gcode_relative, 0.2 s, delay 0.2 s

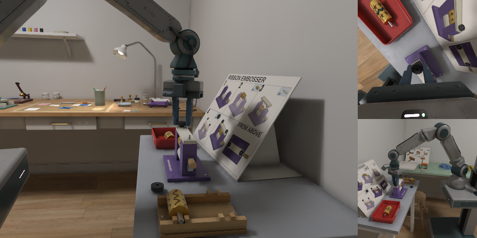R 596 124 124, 0 0 -100, 77 -64 0, 27. Camera 339 -538 274, 34 92 -20, 94 -35 3

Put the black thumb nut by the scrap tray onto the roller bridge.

G91 G1 X0.0 Y-0.1 Z0.5 A0.3 B0.1 C1.1 S40.3
